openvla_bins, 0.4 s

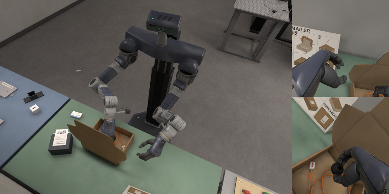R -205 248 1133, -7 64 76, -7 76 -65, 34, tips 14 20 124, 24 69 125, 6 68 125, -10 43 56, -22 42 51. L -28 277 963, -80 32 50, 10 -76 65, 27, tips 15 -26 124, 24 -68 125, 6 -68 125, -10 -40 66, -22 -39 59. Base. Camera 1174, 7 -64 -76

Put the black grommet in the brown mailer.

140 177 158 128 132 133 49 129 130 128 128 128 128 128 128 128 128 128 128 128 128 128 128 128 128 128 128 128 73 128 128 128 128 128 128 128 128 128 128 128 128 128 128 128 128 128 128
